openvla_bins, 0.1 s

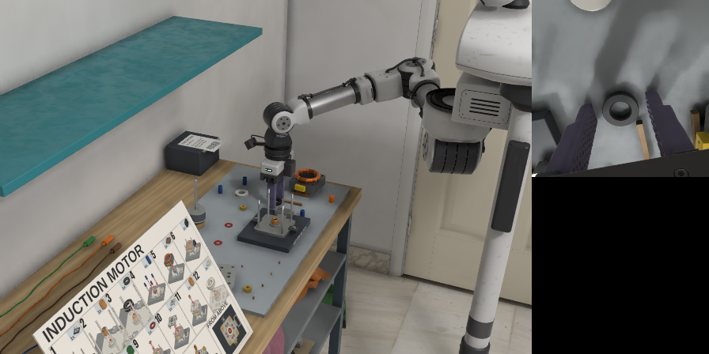R 26 55 1839, -3 89 45, 39 -41 83, 46. Base. Camera 1733, 2 -89 -46

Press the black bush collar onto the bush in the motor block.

128 128 128 128 128 128 46 128 128 128
